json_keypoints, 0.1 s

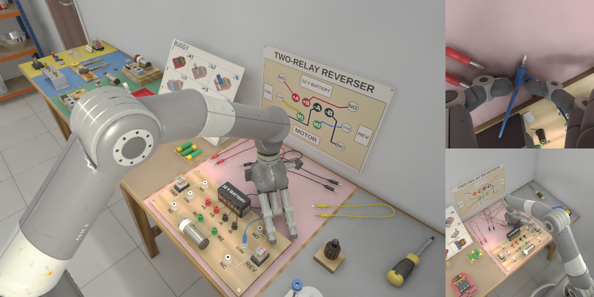R 662 -102 856, -9 -14 -99, -54 -83 17, 18, tips 0 -22 156, 30 118 163, 0 19 159, -30 123 159. Base. Camera 212 -388 1553, 52 54 -66, 70 -72 -3
{"arm": {"points": [673.2, -85.4, 973.8, 672.6, -86.8, 852.4, 652.2, -117.9, 858.7], "thumb": [0.0, -22.1, 156.2], "index": [30.3, 118.4, 162.5], "middle": [0.0, 18.9, 159.3], "ring": [-30.3, 122.8, 158.7]}, "base": [0.0, 0.0, 0.000]}

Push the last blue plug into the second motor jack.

{"arm": {"points": [673.1, -86.2, 970.0, 671.9, -87.7, 848.5, 650.8, -119.9, 855.3], "thumb": [0.0, -22.3, 158.3], "index": [30.3, 123.0, 158.8], "middle": [0.0, 20.1, 160.0], "ring": [-30.3, 124.7, 157.3]}, "base": [0.1, 0.0, 0.000]}
